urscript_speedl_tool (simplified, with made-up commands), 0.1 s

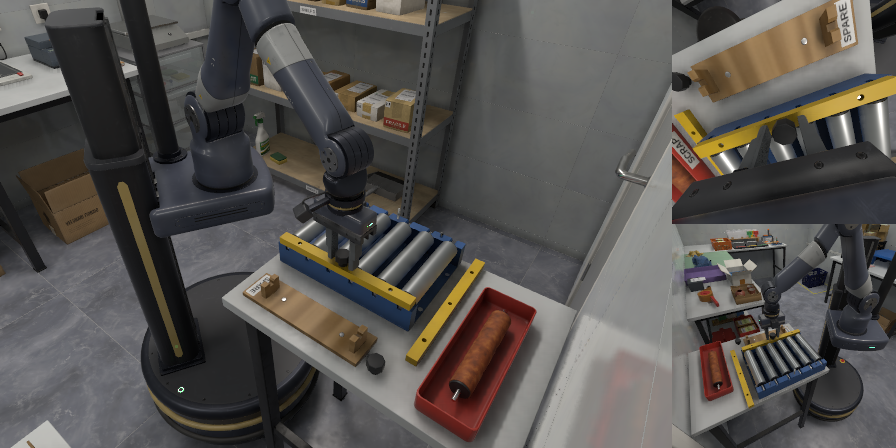R 22 559 619, 0 100 -1, -76 1 65, 41. Base. Camera 1430, 1 61 79, 100 -1 0

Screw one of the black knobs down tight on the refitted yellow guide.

speedl(in_tool([0.000, 0.000, 0.000, -0.01, 0.01, -1.96]), a=5)
rq_move(160)
set_base([0.000, 0.000, 0.00])
